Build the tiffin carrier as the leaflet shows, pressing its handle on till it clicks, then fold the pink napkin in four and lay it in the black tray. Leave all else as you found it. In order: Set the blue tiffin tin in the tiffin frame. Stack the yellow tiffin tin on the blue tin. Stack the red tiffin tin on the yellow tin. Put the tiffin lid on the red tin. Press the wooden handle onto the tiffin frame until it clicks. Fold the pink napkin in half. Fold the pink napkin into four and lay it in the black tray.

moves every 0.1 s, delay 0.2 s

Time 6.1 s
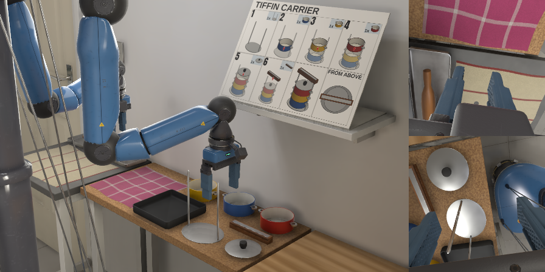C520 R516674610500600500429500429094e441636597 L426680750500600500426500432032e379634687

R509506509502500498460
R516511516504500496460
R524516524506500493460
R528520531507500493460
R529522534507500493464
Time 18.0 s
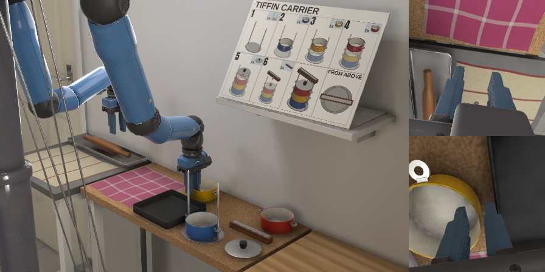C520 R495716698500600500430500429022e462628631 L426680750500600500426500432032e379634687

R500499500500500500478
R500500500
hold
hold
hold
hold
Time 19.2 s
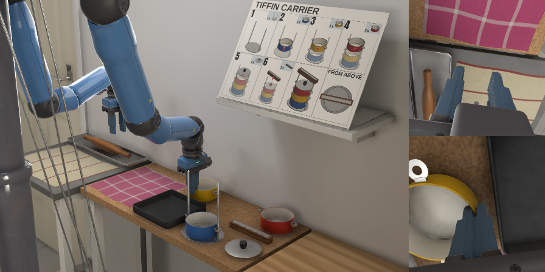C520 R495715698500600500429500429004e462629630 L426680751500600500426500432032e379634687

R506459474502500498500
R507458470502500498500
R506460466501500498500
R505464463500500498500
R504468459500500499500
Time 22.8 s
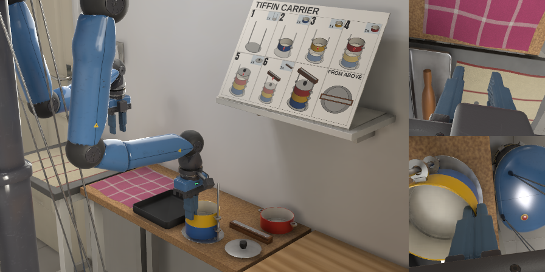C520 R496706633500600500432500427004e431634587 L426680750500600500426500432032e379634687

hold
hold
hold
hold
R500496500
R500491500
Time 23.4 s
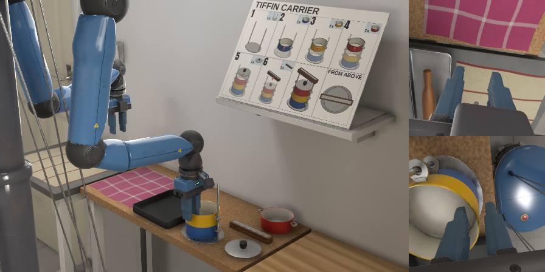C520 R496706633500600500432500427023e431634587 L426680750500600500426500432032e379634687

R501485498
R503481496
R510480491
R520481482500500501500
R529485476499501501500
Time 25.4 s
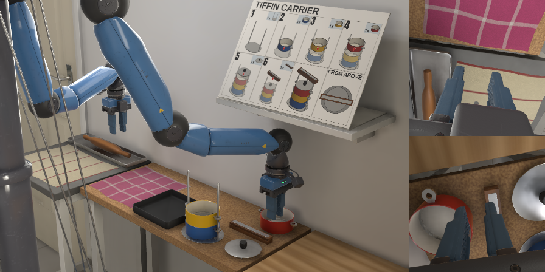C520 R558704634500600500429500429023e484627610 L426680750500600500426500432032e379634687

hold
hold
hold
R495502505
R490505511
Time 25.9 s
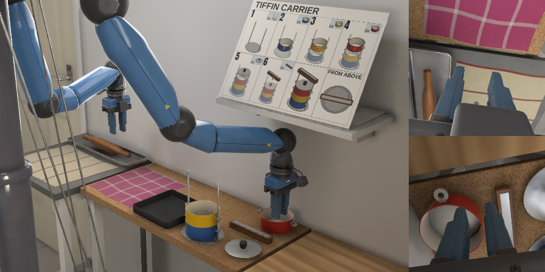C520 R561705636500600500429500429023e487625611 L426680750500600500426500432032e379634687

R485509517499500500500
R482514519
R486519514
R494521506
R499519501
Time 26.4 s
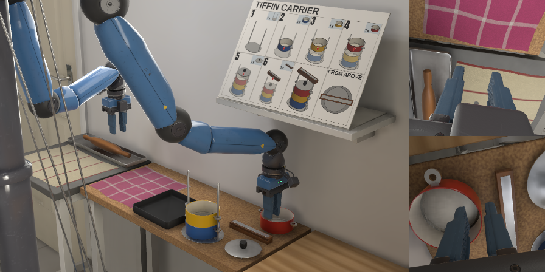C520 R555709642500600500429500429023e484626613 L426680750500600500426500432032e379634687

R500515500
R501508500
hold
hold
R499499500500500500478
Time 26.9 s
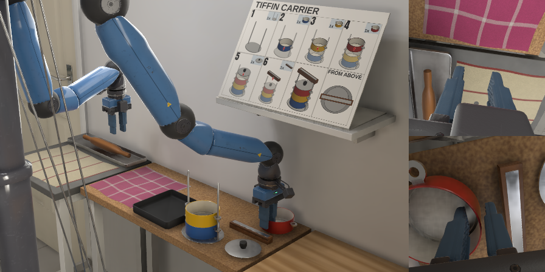C520 R553718644500600500429500429023e487624615 L426680750500600500426500432032e379634687

hold
hold
hold
hold
hold
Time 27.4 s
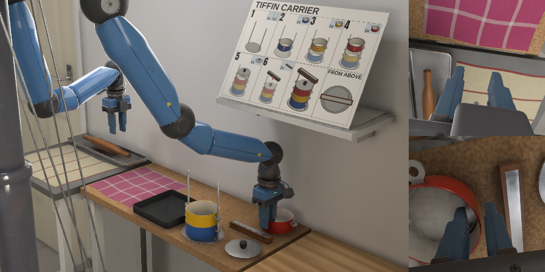C520 R553718644500600500429500429022e487625615 L426680750500600500426500432032e379634687

hold
hold
R497495502
R492489505
R483485511501500499500
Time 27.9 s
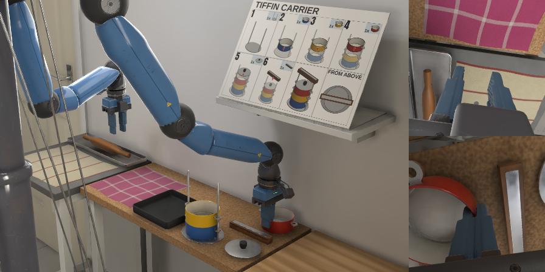C520 R553718644500600500429500430003e487625615 L426680750500600500426500432032e379634687

R474482516502500498500
R466481520503500498500
R461481523503500498500
R458482521502500498500
R457483516502500498500
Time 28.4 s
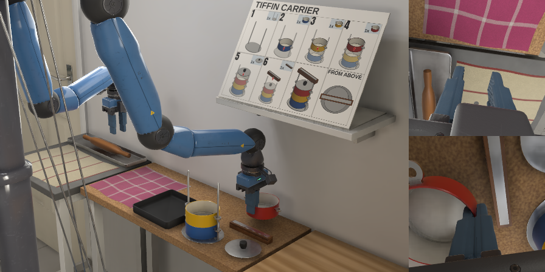C520 R540709652503600503429504430003e473631612 L426680750500600500426500432032e379634687

R455483510503500498500
R456482505
R462480499502500499500
R471477494503500498500
R479473487503500498500
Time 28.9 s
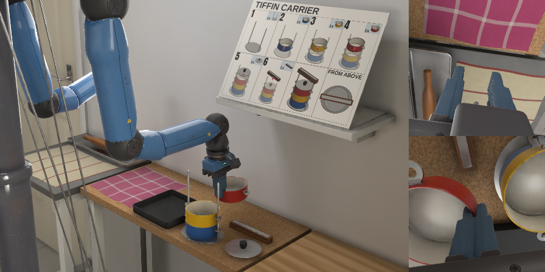C520 R516699658507600506430509430003e453636603 L426680750500600500426500432032e379634687

R483470480
R482471471499500502500
R479473466496500504500
R479476465494500505500
R480480467494500505500
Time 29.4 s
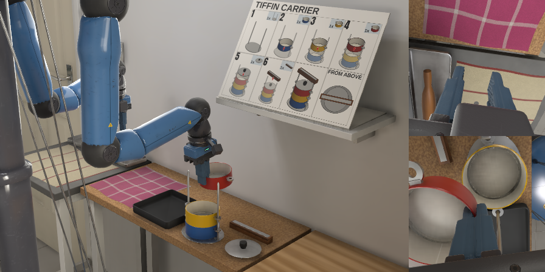C520 R504683647507599508430511430003e440636592 L426680750500600500426500432032e379634687

R485487476496500504500
R491494485497500503500
R496498493498500502500
hold
hold
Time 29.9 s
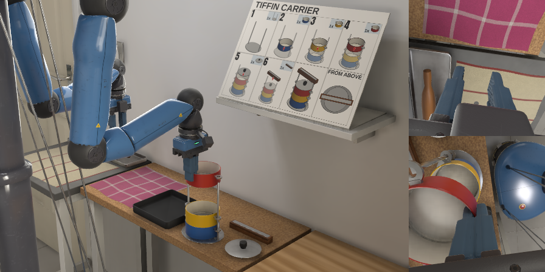C520 R495675634500600500429500429003e433635588 L426680750500600500426500432032e379634687

hold
R499505499
R499510498
R499514498
R500517500
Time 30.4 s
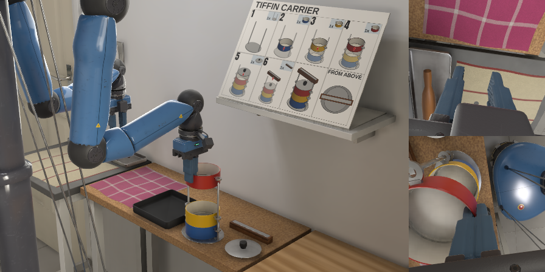C520 R495677634500600500429500429003e432634587 L426680750500600500426500432032e379634687

R500525500
R500531500
R500529500
R500523500
R499516500
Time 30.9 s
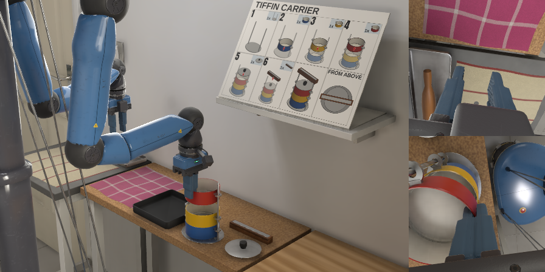C520 R495691633500600500429499429003e431634586 L426680750500600500426500432032e379634687

R499511500
R500506499
hold
hold
hold
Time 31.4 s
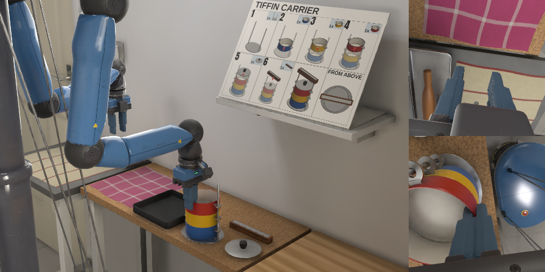C520 R495698633500600500429500429003e431634586 L426680750500600500426500432032e379634687

R499500500500500500519
hold
hold
hold
hold
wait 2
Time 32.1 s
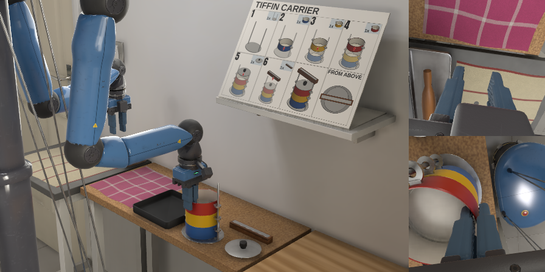C520 R495698633500600500429500429009e431634586 L426680750500600500426500432032e379634687

hold
R500496500
R500490500
R501484499500500500524
R502479498
R507476492499500501500
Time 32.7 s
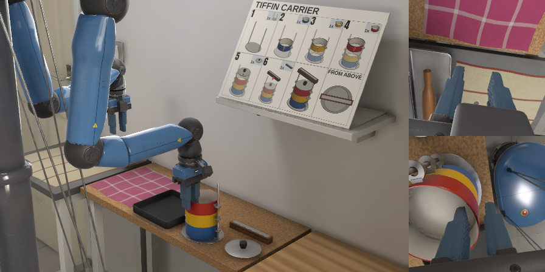C520 R495697633500600500429500429022e430634586 L426680750500600500426500432032e379634687

R514476482
R520477473498500502500
R525478467497500503500
R529481466497500503500
R530487468497500502500
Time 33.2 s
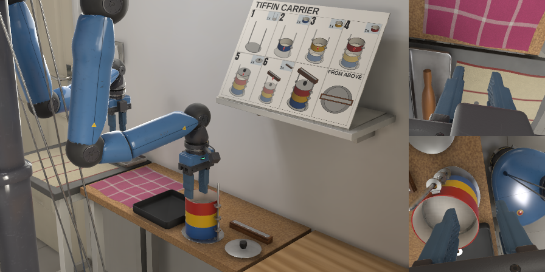C520 R501683626498600498429498429046e432635590 L426680750500600500426500432032e379634687

R529497474
R527507483
R525518492
R526528499500500499500
R527536504501500498500
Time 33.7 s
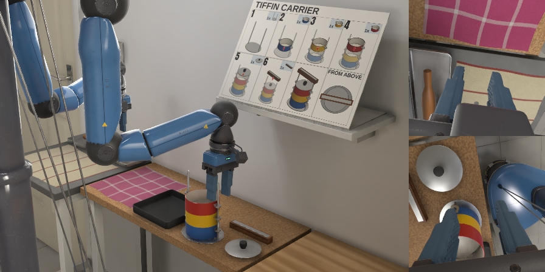C520 R516679611495600496429493429046e443636597 L426680750500600500426500432032e379634687

R527540505502500497500
R526540505502500497500
R525538506502500497500
R520531505502500497500
R512520504
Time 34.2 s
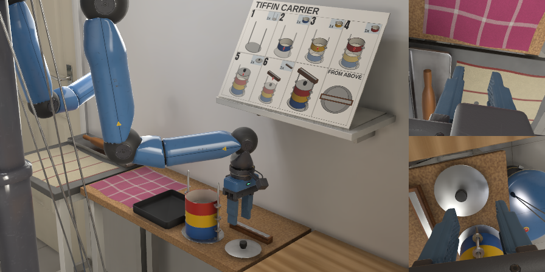C520 R531699612497600498429496429046e454636599 L426680750500600500426500432032e379634687

R506510502
R502503501501500499500
hold
hold
hold
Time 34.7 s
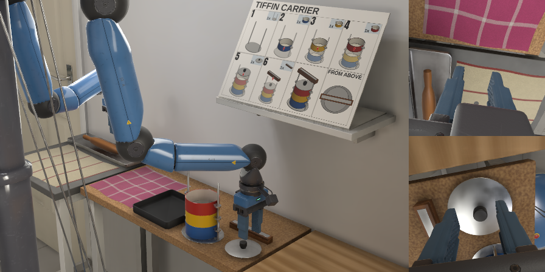C520 R537709614500600500429500429046e460635600 L426680750500600500426500432032e379634687

R497503503
R494507506
R492512508
R491516509
R494518506
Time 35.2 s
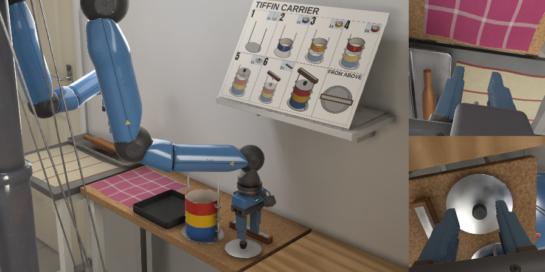C520 R536710615500600500429500429046e459635600 L426680750500600500426500432032e379634687

R498519502
R500515500
R500510500
R500505500
hold
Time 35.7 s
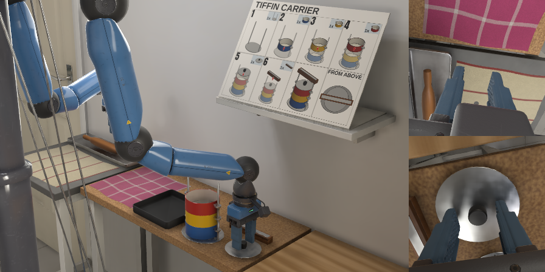C520 R533719618500600500429500429046e460635601 L426680750500600500426500432032e379634687

R500500500500500500460
R500500500500500500460
R500500499500500500460
hold
R500501500500500499469
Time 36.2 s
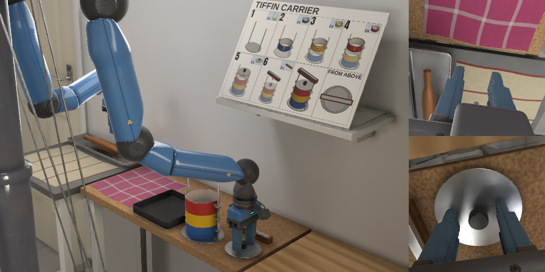C520 R534721618500600500429500429045e460635601 L426680750500600500426500432032e379634687

hold
hold
hold
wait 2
R498493499500500500500
R495485498
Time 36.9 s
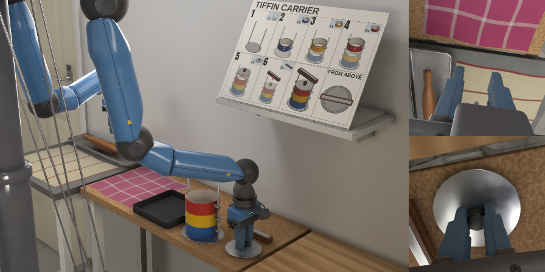C520 R534721618500600500429500429021e460635601 L426680750500600500426500432032e379634687

R488472494499500501500
R480462489498500503500
R474457487496500504500
R470456487495500505500
R466458492495500506500
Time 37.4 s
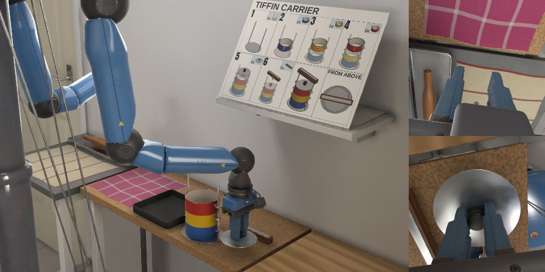C520 R528710615499600499429498429021e452636599 L426680750500600500426500432032e379634687

R463463497494500506500
R458471506495500505500
R455478515497500504500
R460484522
R470490527501500501500
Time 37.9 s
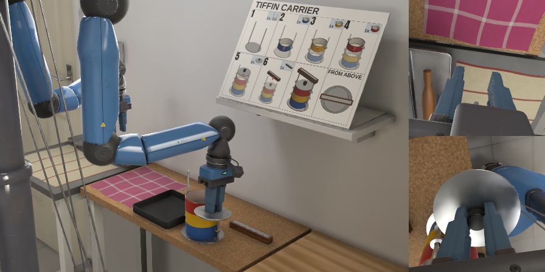C520 R509688612490599489430486430021e438636595 L426680750500600500426500432032e379634687

R485496533503500499500
R501500537505500496500
R515503540506500494500
R521505541507500494500
R518505532506500495500
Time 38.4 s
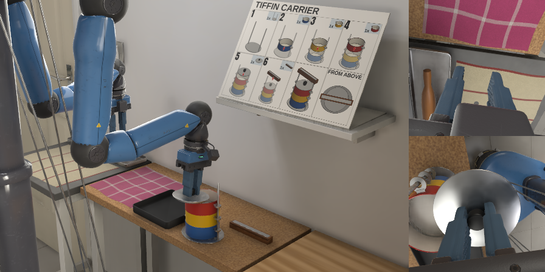C520 R496684628492599491430488429021e435635590 L426680750500600500426500432032e379634687

R512504520504501496500
R506502509
R502500502501500499500
R500500500
hold
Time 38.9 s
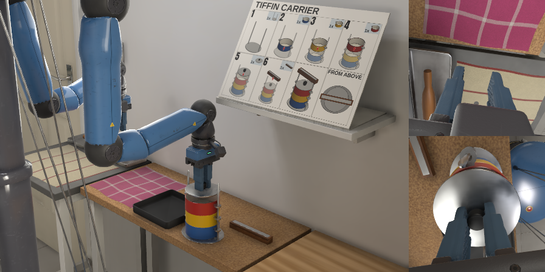C520 R504686642500600499429499429021e441636594 L426680751500600500426500432032e379634687

hold
R500505500
R499509499
R499511499
R499510500
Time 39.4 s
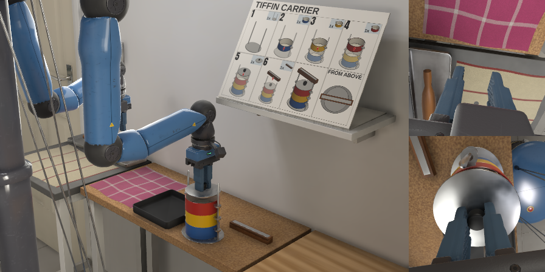C520 R504687643500600500429500429021e441636594 L426680750500600500426500432032e379634687

R499506500
hold
hold
R500500500500500500526
hold
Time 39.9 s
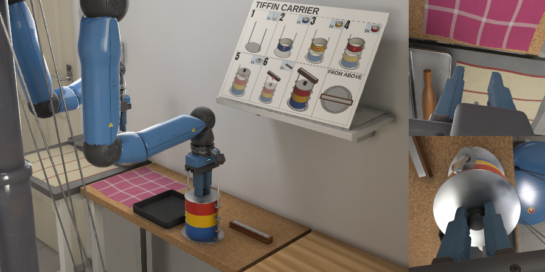C520 R504691642500600500429500429021e441636593 L426680750500600500426500432032e379634687

hold
hold
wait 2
R500499499
R500493500
R501486500500500500496
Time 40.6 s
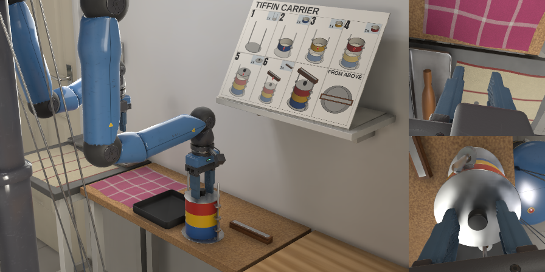C520 R504691642500600500429500429047e441636593 L426680750500600500426500432032e379634687

R503482501501500499500
R505483501502500498500
R508487502503500497500
R511491503504500496500
R513495503505500495500
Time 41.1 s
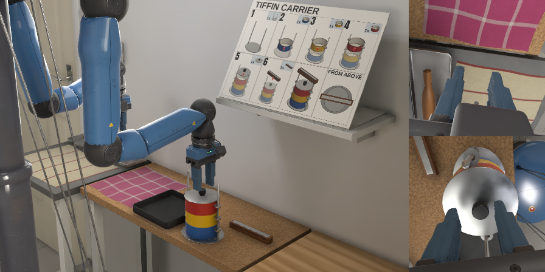C520 R505684643502600501430502429043e441636594 L426680750500600500426500432032e379634687

R513497503505500495500
R514497503505500494500
R515498504506500494500
R516499504506499494500
R517499504506500494500
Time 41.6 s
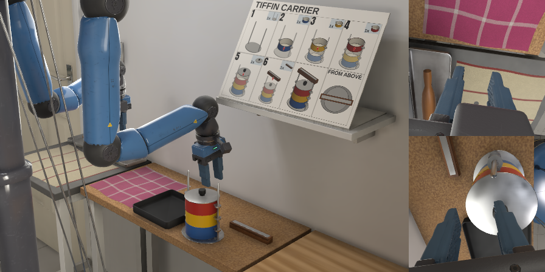C520 R512681644511599510430515430043e440636594 L426680750500600500426500432032e379634687

R517501503506500494500
R517503502505500495500
R519508502503500496500
R523515501
R524525497498499502500
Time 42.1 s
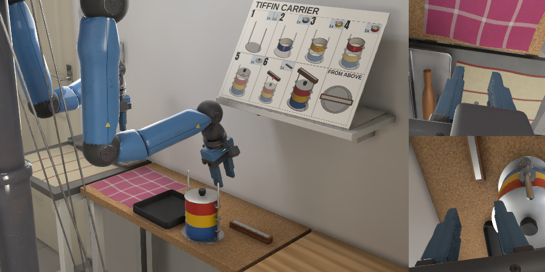C520 R520682646520596520433529432043e440636594 L426680750500600500426500432032e379634687

R524532493494499506500
R519528491493500507500
R514520489493500506500
R513516488494500506500
R515515486494500506500
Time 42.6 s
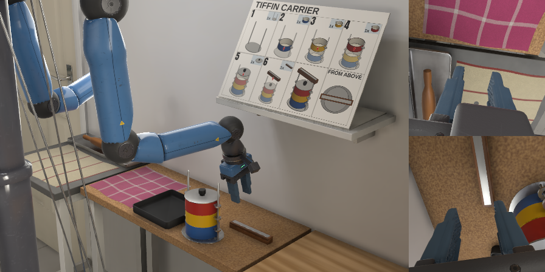C520 R534695644515598516432522430043e453636601 L426680750500600500426500432032e379634687

R521517483493500506500
R527518481493500507500
R523514485495500506500
R515509490496500503500
R506504495
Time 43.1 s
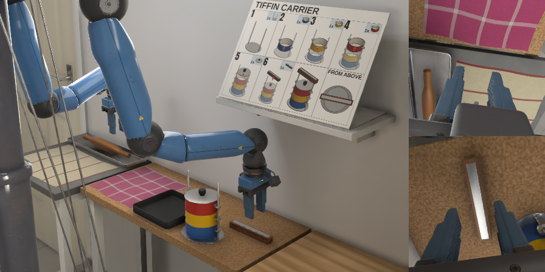C520 R545705636503600504431505428043e469633606 L426680750500600500426500432032e379634687

hold
R499498500
hold
R500500501
R496504504
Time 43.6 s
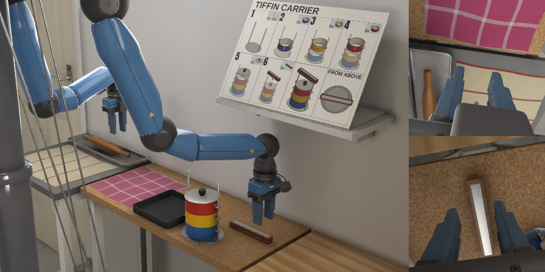C520 R549708633500600500431500428043e475631608 L426680750500600500426500432032e379634687

R491508508
R486514513
R483520516
R487523511
R494522504
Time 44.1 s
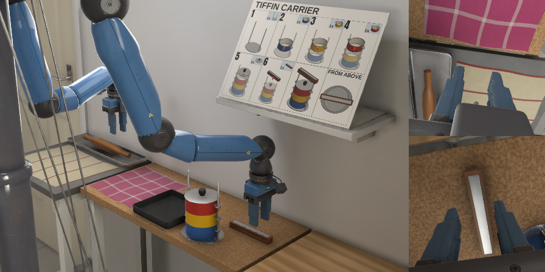C520 R545712637500600500431500428043e473631608 L426680750500600500426500432032e379634687

R499518501
R500514500
R500507500
hold
hold
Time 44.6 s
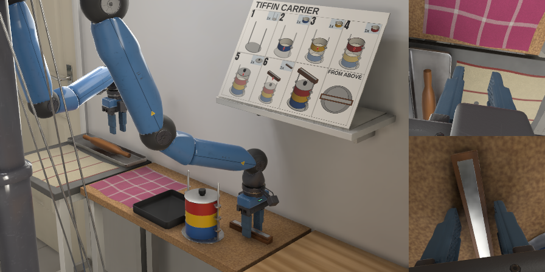C520 R542723640500600500431500428043e475631610 L426680750500600500426500432032e379634687

R499500500500501500460
R500500500500501500460
R501500500500500500460
hold
hold
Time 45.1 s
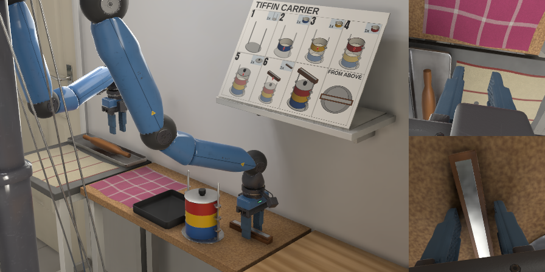C520 R541723640500600500430500429043e475631610 L426680750500600500426500432032e379634687

R499499499500500500472
hold
R500500500
hold
hold
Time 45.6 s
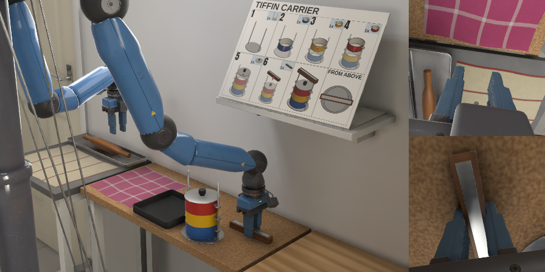C520 R541723639500600500430500428023e475631610 L426680750500600500426500432032e379634687

hold
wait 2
R499493499
R498484499501500499500
R497472496503500498500
R494461494505500496500
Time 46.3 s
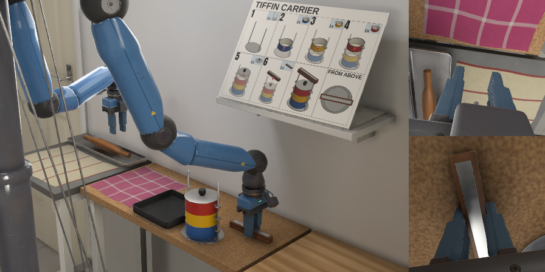C520 R541722639500600500430500428023e474631610 L426680750500600500426500432032e379634687

R491454495507500493500
R488451497508500491500
R486450501509500491500
R484451504509500491500
R479455507506500495500
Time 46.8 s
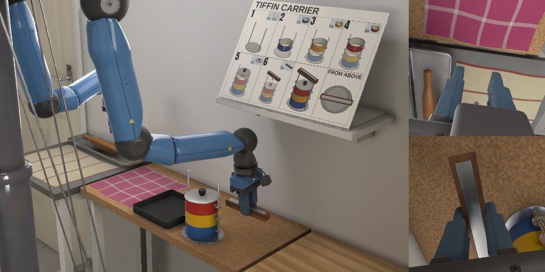C520 R537700637511599511431515429023e457635602 L426680750500600500426500432032e379634687

R474460508501500500500
R472471507497500503500
R471481506495500506500
R474489504494500507500
R477494503494500506500
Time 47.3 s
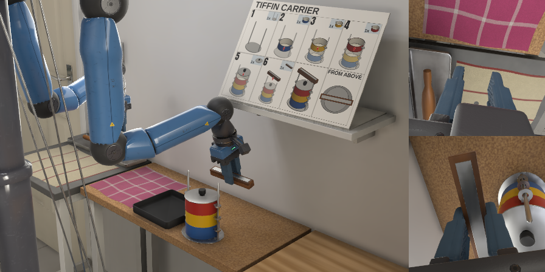C520 R525677641518597517432524431023e444636597 L426680750500600500426500432032e379634687

R479496502495500506500
R479497502495500506500
R480497501495500505500
R481498501496500505500
R485500501496500504500
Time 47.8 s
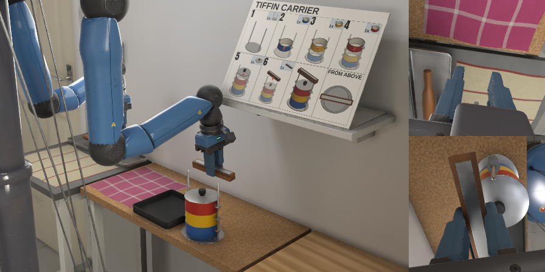C520 R512673642506600506430509429023e444636596 L426680750500600500426500432032e379634687

R489501501497500503500
R494500501
R498500500
hold
hold
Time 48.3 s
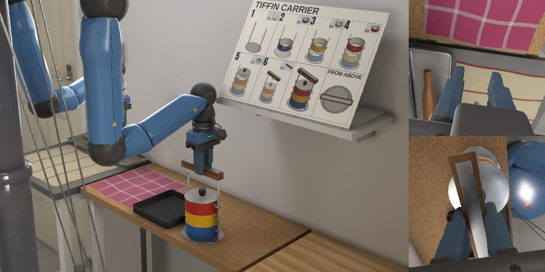C520 R504673643500600500430500429023e443636595 L426680750500600500426500432032e379634687

R501501497500501500500
R502503495
R502507497
R501511499
R500513499
